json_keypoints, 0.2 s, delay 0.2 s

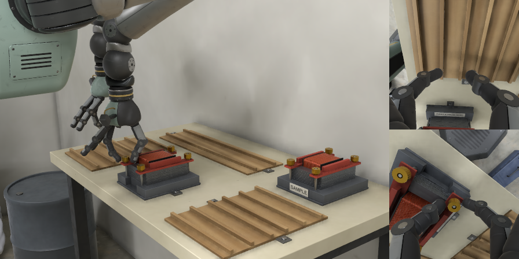R 289 23 74, 0 1 -100, -65 76 1, 24, tips 0 -22 145, 23 103 129, 0 20 147, -23 103 129. L 353 254 100, 0 0 -100, 100 1 0, 33, tips 0 26 145, 23 -102 129, 0 -25 147, -23 -102 129. Base. Camera -221 -1081 470, 53 81 -27, 83 -55 -3
{"right": {"points": [288.6, 22.4, 194.3, 302.9, 6.4, 74.2, 274.4, 40.1, 74.5], "thumb": [0.0, -22.0, 145.0], "index": [23.0, 102.5, 129.3], "middle": [0.0, 19.8, 146.9], "ring": [-23.0, 102.8, 128.9]}, "left": {"points": [353.1, 254.3, 220.4, 379.8, 254.1, 100.4, 326.6, 253.7, 100.4], "thumb": [0.0, 26.2, 144.8], "index": [23.0, -102.3, 128.9], "middle": [0.0, -24.7, 146.6], "ring": [-23.0, -102.5, 128.9]}, "base": [0.0, 0.0, 0.000]}

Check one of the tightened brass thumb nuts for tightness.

{"right": {"points": [288.6, 23.4, 195.6, 295.3, 16.6, 75.5, 282.3, 31.9, 75.6], "thumb": [0.0, -4.1, 139.5], "index": [23.0, 99.5, 132.3], "middle": [0.0, -5.5, 137.5], "ring": [-23.0, 97.8, 132.9]}, "left": {"points": [353.0, 254.4, 220.3, 379.9, 254.2, 100.3, 326.3, 253.8, 100.3], "thumb": [0.0, 26.1, 145.0], "index": [23.0, -102.2, 128.9], "middle": [0.0, -24.5, 146.9], "ring": [-23.0, -102.3, 128.4]}, "base": [0.1, 0.0, 0.000]}
